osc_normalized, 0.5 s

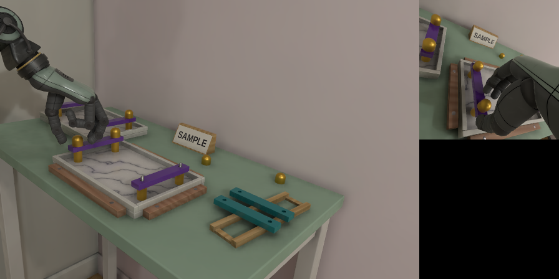R 509 83 939, 3 -2 -100, 88 -47 4, 44, tips 19 24 149, 31 87 150, 8 88 150, -13 48 80. Camera 153 -648 1228, 70 63 -33, 69 -72 9

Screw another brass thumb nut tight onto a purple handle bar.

[0.210, -0.131, 0.362, 0.002, -0.006, 0.070, 0.24, 0.000, 0.000, 0.000, 0.000, 0.000, 0.000, 0.000, 0.000, 0.000, 0.000, 0.000, 0.000]
